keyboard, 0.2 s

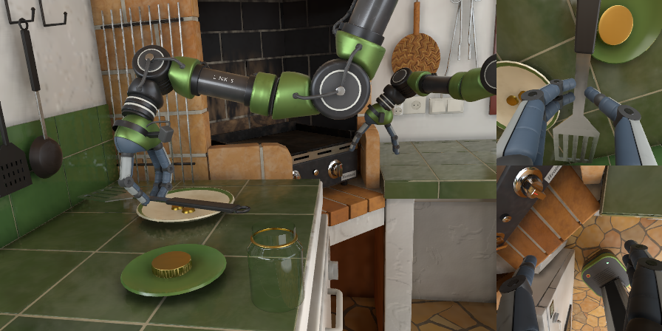R 403 333 1401, -10 99 12, 99 11 -6, 126, tips 0 -75 146, 12 74 147, -12 74 147. L -202 239 761, 9 100 -3, -63 3 -78, 12, tips 0 16 145, 12 -13 146, -12 -13 146. Camera 1299, -2 25 97, 100 7 0

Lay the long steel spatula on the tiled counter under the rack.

L> a31 f7 w4 e9 x12
